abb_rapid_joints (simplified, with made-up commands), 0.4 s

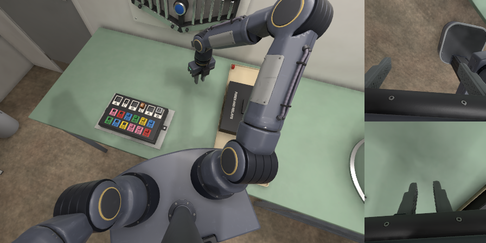R joints 12 44 14 95 -40 50 14, 501 -228 92, 0 0 -100, 20 -98 0, 25. L joints -7 -30 -33 106 -34 91 -20, 172 460 356, 0 0 -100, 10 -99 0, 110. Torso joints 574. Base. Head -15 66. Camera 29 -15 744, 39 -10 -91, -26 -97 0
T_ROB_R: MoveAbsJ [12.5,43.5,13.8,94.6,-40.2,49.6,14.5], v10, fine, tool0;
T_ROB_R: g_MoveTo 25.2;
T_ROB_L: MoveAbsJ [-7.5,-30.5,-32.5,105.7,-34.3,91.5,-20.4], v10, fine, tool0;
T_ROB_L: g_MoveTo 110.0;
Set_torso [574.0];
Set_base [0.0,0.0,0.0];
Set_head [-14.9,66.1];

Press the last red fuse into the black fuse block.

T_ROB_R: MoveAbsJ [23.1,47.7,12.9,78.8,-36.1,54.6,8.9], v300, fine, tool0;
T_ROB_L: MoveAbsJ [-7.5,-30.5,-32.6,105.8,-34.4,91.4,-20.4], v10, fine, tool0;
Set_base [-0.2,0.0,0.0];
